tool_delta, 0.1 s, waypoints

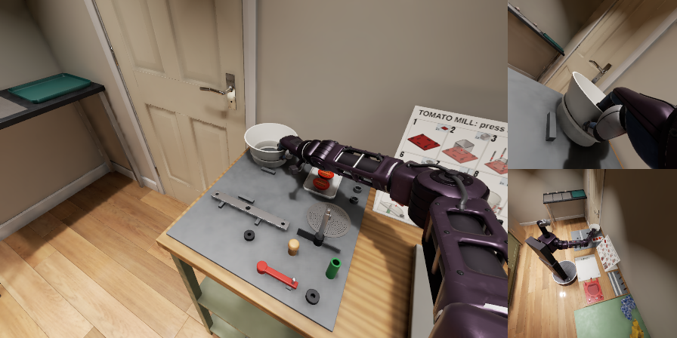R 88 466 601, -24 88 41, -44 -47 76, 0, tips 14 34 103, 18 43 106, 7 43 104, -10 45 101, -23 50 91. Base. Head -14 41. Camera 530, 0 66 75, 100 0 0

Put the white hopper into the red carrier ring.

R500507487482490501500t506537473i497472484m497490494r500497499l500499500 B500500500 E503499
